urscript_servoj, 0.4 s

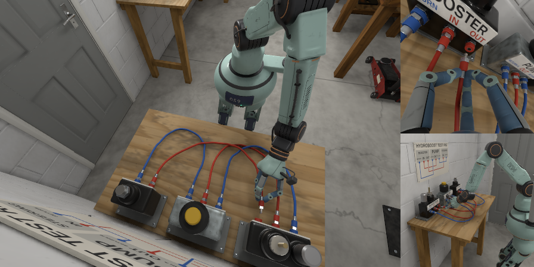R joints -27 37 118 53 -40 60, 570 160 951, 78 -15 -60, -11 -99 11, 4, tips 0 -21 145, 6 1 147, -4 1 147. Torso joints 312. Base. Camera 740 57 1631, -45 -22 -86, -29 95 -8
servoj([-0.4713, 0.6502, 2.0605, 0.9240, -0.7001, 1.0434])
rq_move(247)
set_thumb([0.000, -0.021, 0.145])
set_index([0.006, 0.001, 0.147])
set_middle([-0.004, 0.001, 0.147])
set_torso([0.312])
set_base([0.000, 0.000, 0.0000])

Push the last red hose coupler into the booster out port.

servoj([-0.4780, 0.6582, 2.0300, 0.9946, -0.6923, 1.0045])
rq_move(200)
set_thumb([0.000, 0.002, 0.133])
set_index([-0.029, -0.017, 0.115])
set_middle([0.030, -0.017, 0.116])
set_base([0.000, 0.000, -0.0003])
